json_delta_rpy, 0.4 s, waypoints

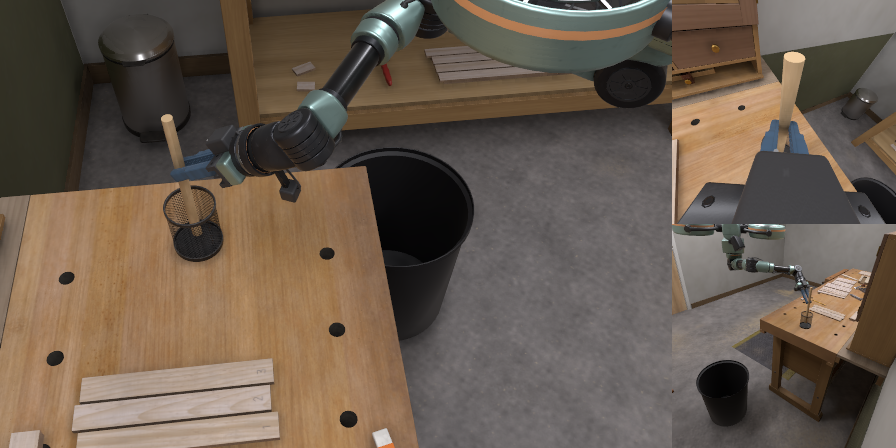R 502 479 1084, 79 21 -57, 26 -97 0, 14. Camera -119 895 1858, 39 -48 -79, -78 -62 -1

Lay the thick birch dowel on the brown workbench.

{"arm": {"position": {"x": -0.4, "y": -0.1, "z": 92.5}, "rotation": {"roll": 0.0, "pitch": -0.1, "yaw": -0.1}, "grip": 0.00}}
